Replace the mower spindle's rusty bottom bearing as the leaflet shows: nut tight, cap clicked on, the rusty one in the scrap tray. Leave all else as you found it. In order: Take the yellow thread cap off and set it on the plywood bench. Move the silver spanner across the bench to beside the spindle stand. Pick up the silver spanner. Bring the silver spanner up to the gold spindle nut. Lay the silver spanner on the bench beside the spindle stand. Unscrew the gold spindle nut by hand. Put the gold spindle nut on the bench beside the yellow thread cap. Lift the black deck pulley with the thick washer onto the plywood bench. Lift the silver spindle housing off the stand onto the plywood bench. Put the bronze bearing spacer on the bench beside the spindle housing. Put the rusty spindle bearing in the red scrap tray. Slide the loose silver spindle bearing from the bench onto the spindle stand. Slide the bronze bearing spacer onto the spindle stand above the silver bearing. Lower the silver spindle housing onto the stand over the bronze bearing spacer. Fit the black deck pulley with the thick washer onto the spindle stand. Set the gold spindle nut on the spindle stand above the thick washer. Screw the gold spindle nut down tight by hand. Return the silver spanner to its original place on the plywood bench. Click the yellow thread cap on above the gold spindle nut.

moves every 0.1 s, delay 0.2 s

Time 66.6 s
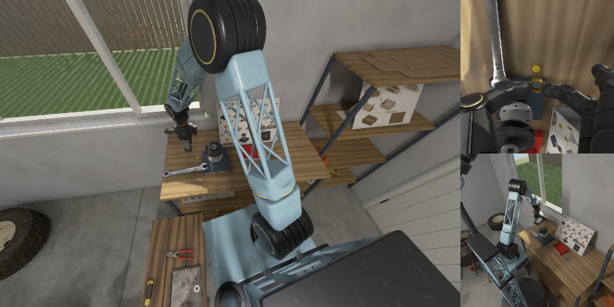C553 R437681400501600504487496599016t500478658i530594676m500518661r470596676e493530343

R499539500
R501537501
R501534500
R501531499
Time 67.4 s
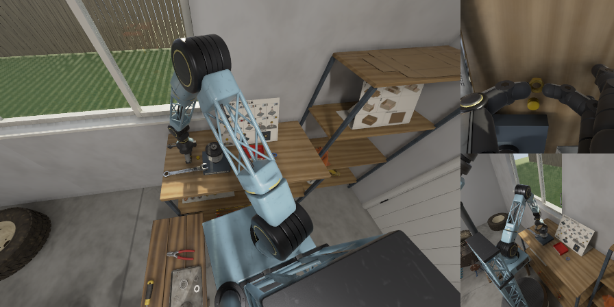C553 R434709400500600505486495599016t500478658i530594676m500518661r470596676e482544353

R500502500
hold
Rt500504498m500492496r500498501
Rt500501500i500499500m500497499r500499500
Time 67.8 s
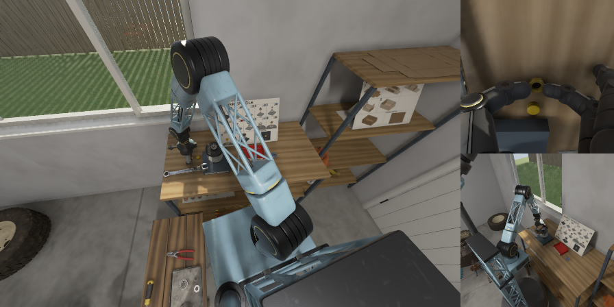C553 R434711400499600506486494599016t500478658i530596676m500518661r470597675e481545353

Rt500499500i500501500m500501500r500501500
Ri500501500r500501500
Rt500498500i500500501m500502500r500500501
Ri500499500m500502500r500499500
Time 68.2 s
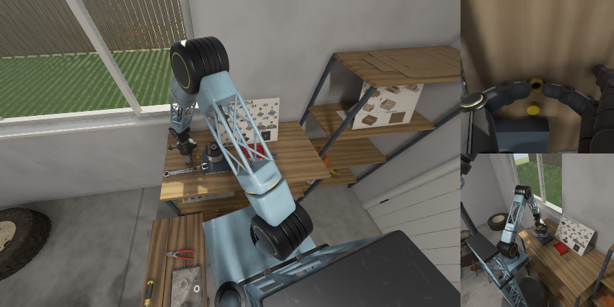C553 R433711400499600506486494599016t500478658i530597675m500518661r470597675e481545353

R501500501t500496500m500504500r500499500
R501492501t500494500i500508495m500507500r500508495
R501483500t500492500i500514492m500509499r500515491
R501473500t500495500i500518489r500518489
R501471500t500497500i500515490r500516490
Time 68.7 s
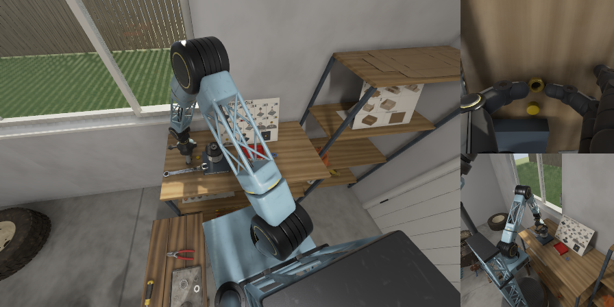C553 R434710400499600506486494599024t500475658i530598675m500522661r470599674e481545353

R499473500i500512491m500501500r500512491
R500480499i500509494r500508493
R500489500i500506495r500505495
Ri500504497
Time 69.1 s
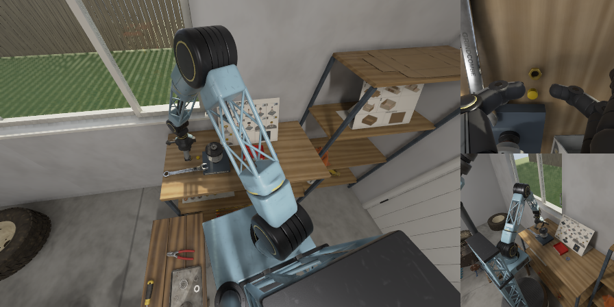C553 R434699400499600505486495599036t500470658i530617663m500529660r470619662e486538349

hold
R500500500
hold
Rt500493508i500496504m500507507r500496504
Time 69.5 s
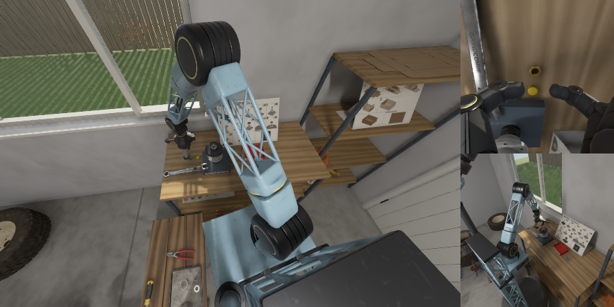C553 R434696400499600505486495599036t500469658i530624657m500529660r470624657e487537348

Rt500476517i500485511m500526517r500485511
Rt500456520i500474518m500548519r500474518
Rt500447511i500471516m500552510r500471517
Rt500464504i500479511
Rt500479498m500516498
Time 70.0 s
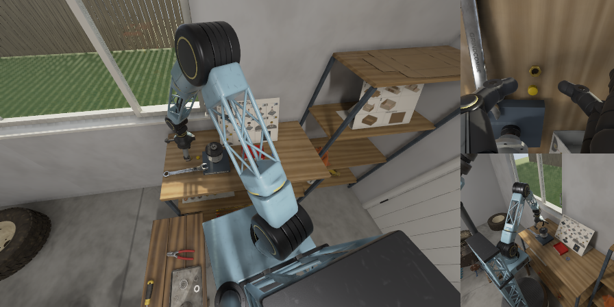C553 R434696400499600505486495599101t500440677i530607671m500565680r470606670e487537348

Rt500490498m500505499r500496502
Rt500494498
R501498500t500499499i500498500m500499500r500497501
R507493499500501500500t500505499i500495500m500495500r500494500
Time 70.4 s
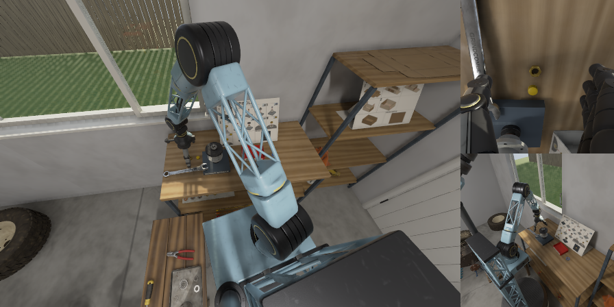C553 R434696400499600505486495599152t500409677i530591678m500590678r470591678e487537348

R515486497500503500500t500508499i500492500m500492500r500491500
R525477495499505500500t500510499i500490499m500490499r500490499
R531471493499505500500t500510499i500490499m500490499r500490499
R535467492498506499500t500509500i500490500m500490500r500490500
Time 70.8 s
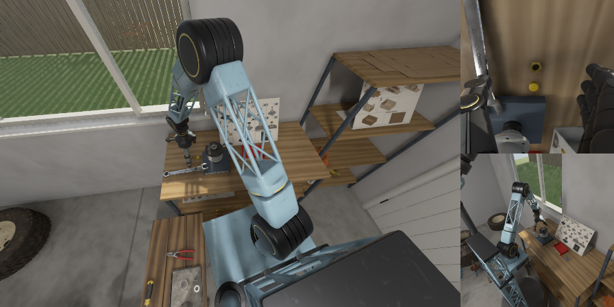C553 R437694400499600505488495599148t500413676i530585679m500585679r470585678e489534346

R536466492498506499500t500507500i500495500m500496500r500495500
R536466493498506499500t500504500i500499500m500499500r500499500
R537467493498506500500t500502502i500495501m500496501r500495501
R537466493498507500500t500496500i500499500m500499500r500498500
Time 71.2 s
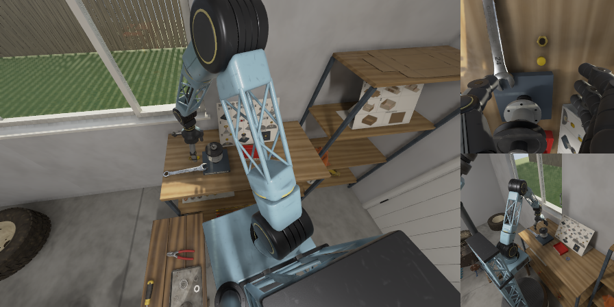C553 R450681397500600504496496600126t500424676i530573678m500573678r470573678e501524338

R536466493498507499500t500499499i500498500m500497500r500498500
R534468493498506499500t500502499m500501500
R532471493498505499500t500515501i500493501m500494501r500493501
R526476495499504499500t500501500i500499500m500499500r500500499
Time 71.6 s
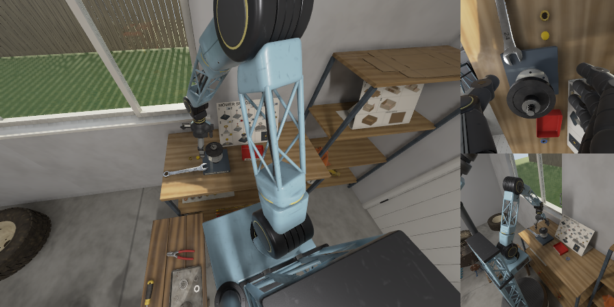C553 R465667394500600502505498600125t500423677i530571678m500571678r470570678e512514327

R518483497499503499500t500502500i500499500r500499500
R509492499t500496499i500503499m500502499r500504499
R503497500499501500500r500502500
hold
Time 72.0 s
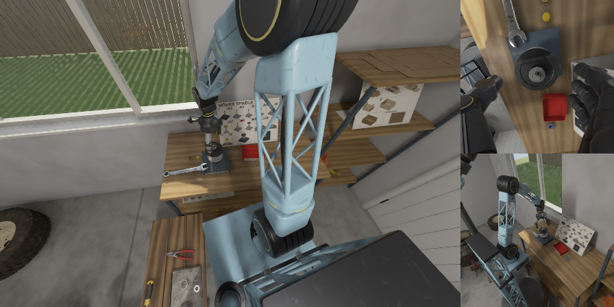C553 R476656391500600501512499599117t500429677i530569679m500569679r470569678e520509318

hold
R499509500
R499518501
R499526501e495508519
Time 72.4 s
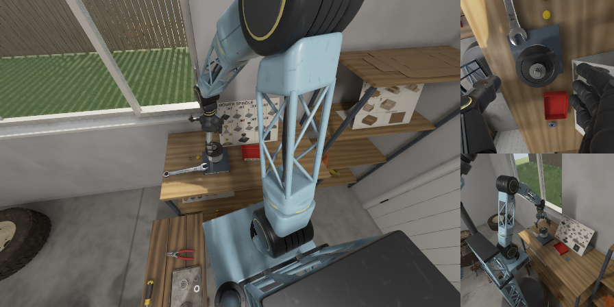C553 R477656391500600500512500599120t500427676i530570678m500570678r470570678e520509317

R500528500
R500526499
R500522499
R500516500
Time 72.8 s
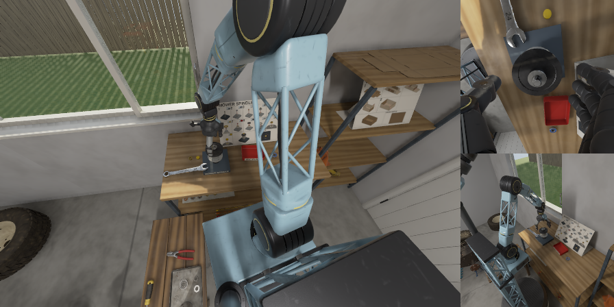C553 R476667391500600500512500599120t500427676i530571678m500570678r470570678e517513326

R500512500
R500506500
hold
hold
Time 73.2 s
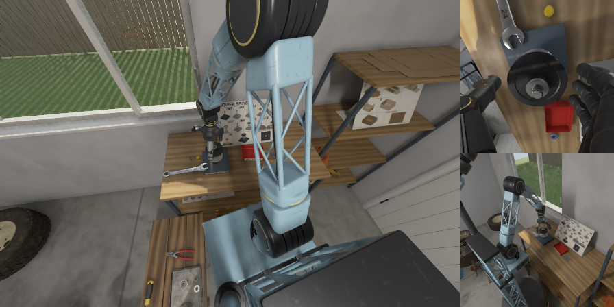C553 R476673391500600500512500599120t500427676i530571678m500570678r470570678e516514329

hold
hold
Rt500505500i500496500m500496500r500496500
Rt500508500i500492500m500493500r500493500
Rt500511500i500490500m500490500r500490500
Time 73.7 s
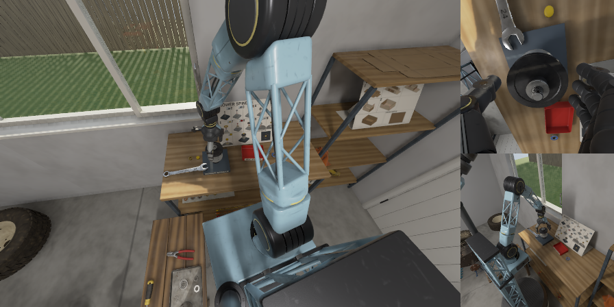C553 R476673391500600500512500599119t500428676i530570678m500570678r470570678e516515329

Rt500510500i500489500m500489500r500489500
Ri500489500m500489500r500488500
Rt500505500i500488500m500496500r500488500
Rt500493500i500488500m500501500r500488500
